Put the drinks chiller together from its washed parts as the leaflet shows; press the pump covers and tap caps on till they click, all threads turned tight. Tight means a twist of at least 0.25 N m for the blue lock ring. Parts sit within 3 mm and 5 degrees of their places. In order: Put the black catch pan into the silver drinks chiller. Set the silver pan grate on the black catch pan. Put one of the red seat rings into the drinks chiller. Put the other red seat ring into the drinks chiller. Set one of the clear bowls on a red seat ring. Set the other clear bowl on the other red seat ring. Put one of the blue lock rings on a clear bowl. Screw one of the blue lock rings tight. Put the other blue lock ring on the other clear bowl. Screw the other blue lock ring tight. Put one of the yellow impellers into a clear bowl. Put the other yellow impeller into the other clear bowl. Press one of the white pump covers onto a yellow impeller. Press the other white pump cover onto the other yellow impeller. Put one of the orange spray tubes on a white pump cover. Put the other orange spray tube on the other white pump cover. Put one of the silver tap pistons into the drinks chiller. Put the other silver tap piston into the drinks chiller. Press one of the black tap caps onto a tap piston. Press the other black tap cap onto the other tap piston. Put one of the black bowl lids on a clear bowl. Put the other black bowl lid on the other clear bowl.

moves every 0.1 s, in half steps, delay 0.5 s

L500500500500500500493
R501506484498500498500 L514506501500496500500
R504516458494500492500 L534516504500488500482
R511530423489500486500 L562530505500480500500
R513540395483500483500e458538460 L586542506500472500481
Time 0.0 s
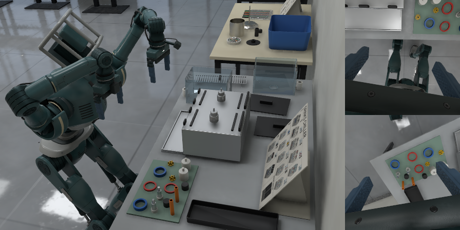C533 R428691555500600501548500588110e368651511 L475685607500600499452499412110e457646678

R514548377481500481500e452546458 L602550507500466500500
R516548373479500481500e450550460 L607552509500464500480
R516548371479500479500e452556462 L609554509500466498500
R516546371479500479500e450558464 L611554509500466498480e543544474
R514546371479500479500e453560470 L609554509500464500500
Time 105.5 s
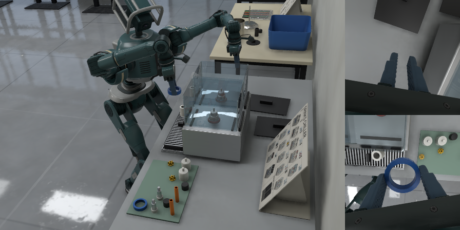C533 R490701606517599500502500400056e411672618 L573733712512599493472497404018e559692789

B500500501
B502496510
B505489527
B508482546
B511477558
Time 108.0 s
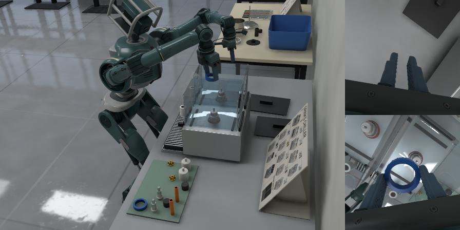C533 R531700628514599509552500415056e454671609 L569733732513599496498497400018e536692803

R517604539500486500500
R515606536501488499500
R509590524501492499500
R505564511
R501534504500498500500
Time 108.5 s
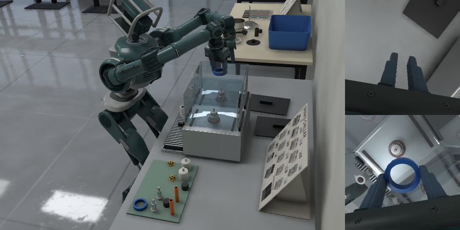C533 R542708651512599513574500433056e467674619 L569733732513599496498497400018e536692803

hold
hold
hold
R500502500
R496504501
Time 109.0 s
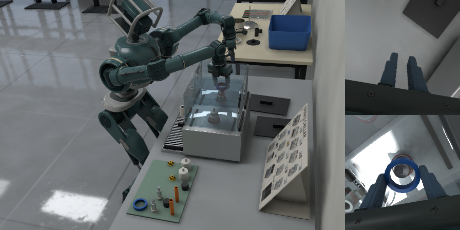C533 R545732659510598514580500440056e472684618 L569733732513599496498497400018e536692803

R493508501
R494508500
R499510499
R500512500
R500512500
R500510500
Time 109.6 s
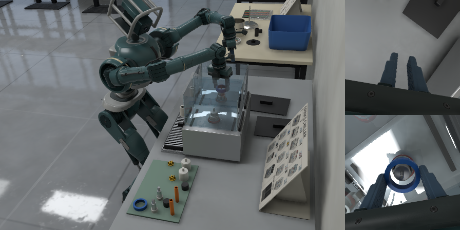C533 R545734659510598514580500440056e472685617 L569733732513599496498497400018e536692803

R500510500
R500510500
R500510500
R500510500
R500512500
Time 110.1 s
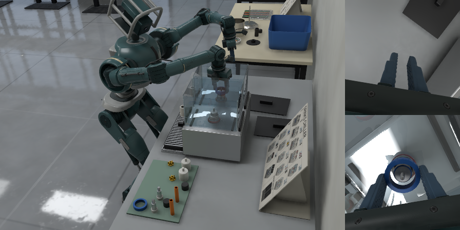C533 R544737659510598514580500440056e472686616 L569733732513599496498497400018e536692803

R500512500
R500512500
R500510500
R500510500
R500510500
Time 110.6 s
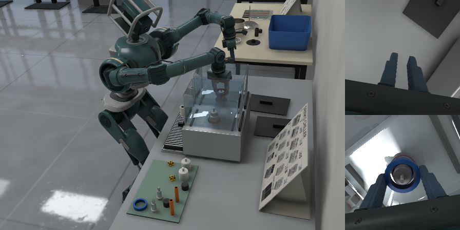C533 R544740659510598514580500440056e472687616 L569733732513599496498497400018e536692803

R500512500
R499512501
R500500500
hold
hold
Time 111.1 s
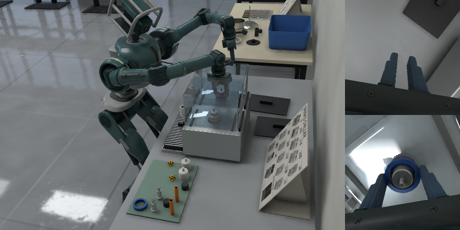C533 R544743659510598514580500440056e472688616 L569733732513599496498497400018e536692803

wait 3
R499500501500544500500
R500500500500590500500
R500500500500610500500
R500500500500612500500
R500500500500612500500e502462528
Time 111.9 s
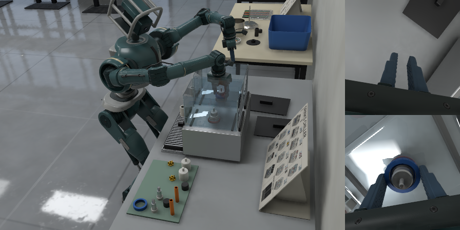C533 R544743659511598514580500440056e472689616 L569733732513599496498497400018e536692803

R500500500500612497500
R500500500499612499500
R500500500500610500500
R500500500500612500500
R500500500499612499500
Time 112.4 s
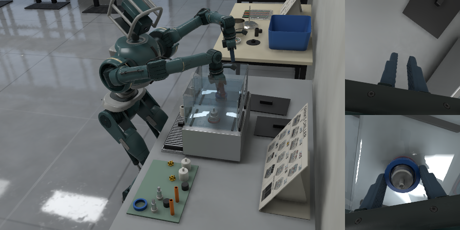C533 R544743659517599502511500401056e471683617 L569733732513599496498497400018e536692803

R500500500499612499500e517486547
R500500500499612499500
R500500500499610499500
R500500500500610497500
R500500500500610497500
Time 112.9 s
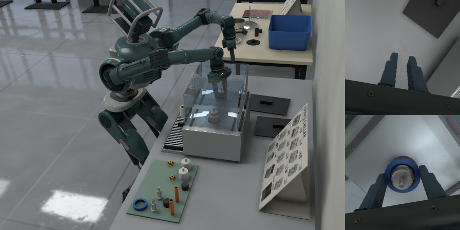C533 R544744659510599487421500438056e474676627 L569733732513599496498497400018e536692803

R500500500500604497500
R500498500499566499500
R500498500497524497500
hold
hold
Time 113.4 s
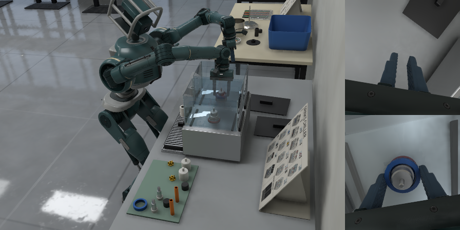C533 R544744659493598484406499534056e479675638 L569733732513599496498497400018e536692803

R501498499499500499510
hold
R500500500
hold
R500500500500494500500
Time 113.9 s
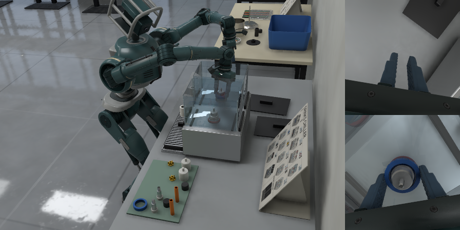C533 R544744659488598487427499568056e481677641 L569733732513599496498497400018e536692803

R500500500500456500500
R500500500501416501500
R500500500501394501500
R503500500500392500500
R503500500500392500500
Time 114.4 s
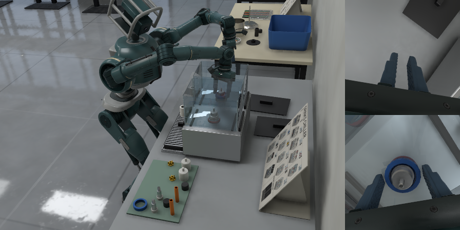C533 R544743659488598487426500568066e481677641 L569733732513599496498497400018e536692803

R500500500500392500500
R499502501501392501500
R500502503500392503500e481504463
R501500501499392501500
R500500500500392500500
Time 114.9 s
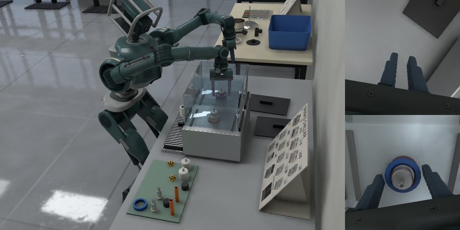C533 R544743659501598482400500495066e478675636 L569733732513599496498496400018e536692803

R500500500501392501500
R500500500500392500500
R499500501500390500500
R500502500499392501500
R500502500499392501500
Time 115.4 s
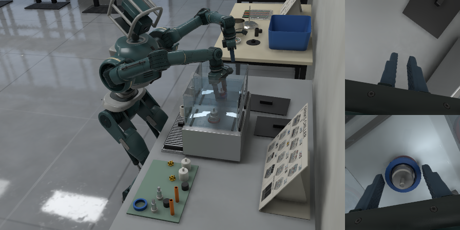C533 R544743659515598491450500414066e474676626 L569733733513599496498496400018e536692803

R499500501500392500500
R500500500501390501500
R500502500500392503500
R500502500499390501500
R500500500500392500500
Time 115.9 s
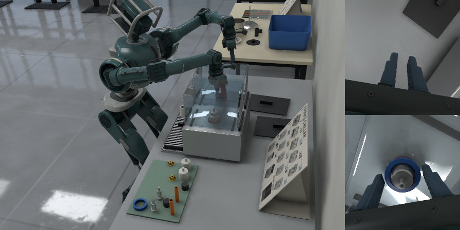C533 R544744659516599507544500410066e471684616 L569733732513599496498497400018e536692803

R500500500500392500500
R499500501500390500500
R500500500499392501500
R500500500499392501500
R500500500499392501500
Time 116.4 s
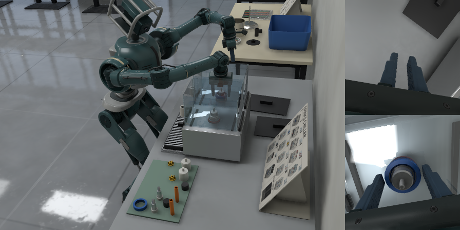C533 R544744659502599517599500489066e475693617 L569733732513599496498497400018e536692803

R500500497500390500500e517494533
R501500499500390500500
R500498500499398501487
R500500500499436501500
R500500500500476500500
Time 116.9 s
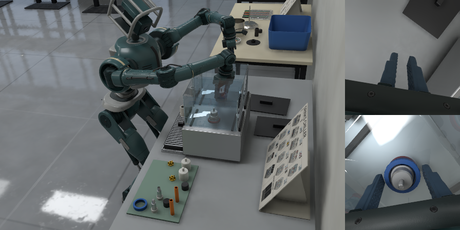C533 R544744659487598511564500577066e481696625 L569733732513599496498497400018e536692803

R500500500
hold
hold
R500500500501544499500
R500502500501588499500
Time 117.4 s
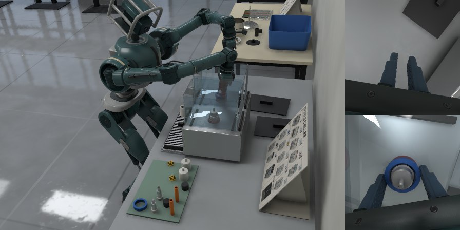C533 R544743659483598498491500600057e484696631 L569733733513599496498497400018e536692803

R500502500501608499500
R500502500501610499500
R500502500501610499500
R500502500501610499500
R500502500501608499500e474486464
R500502500500608497500
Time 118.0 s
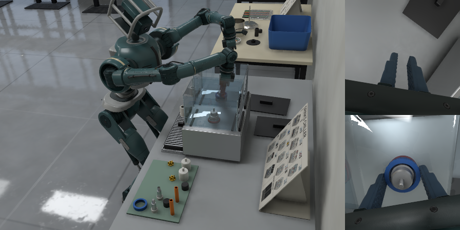C533 R544743659483599503521500598057e483696630 L569733732513599496498497400018e536692803

R500502500500608497500
R500502500500608497500
R500502500501608499500
R500500500500610500500
R500500500500608500500
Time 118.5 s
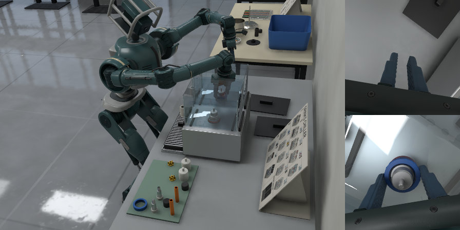C533 R544744659493598516594500535057e478695621 L569733732513599496498496400018e536692803

R500500500500608500500e490460507
R500500500499610499500
R500500500499608499500
R500500500500608500500
R500500500500608500500
